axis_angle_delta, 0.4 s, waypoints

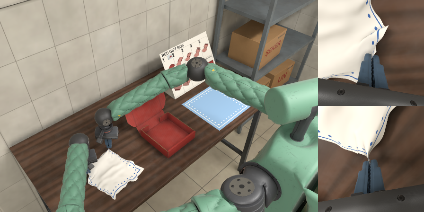R 807 286 38, 0 0 -100, 69 72 0, 2. L 756 454 33, 1 -1 -100, 38 93 0, 2. Base. Camera -81 777 1214, 53 -51 -68, -70 -72 0

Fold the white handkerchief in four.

right position: -1.7 -0.2 2.5; rotation: 0.14 -0.03 -0.99 5.1; gripper: 0.1
left position: -1.2 -0.2 1.8; rotation: -0.17 -0.24 -0.96 7.1; gripper: 0.0
base: 0.0 0.0 0.0
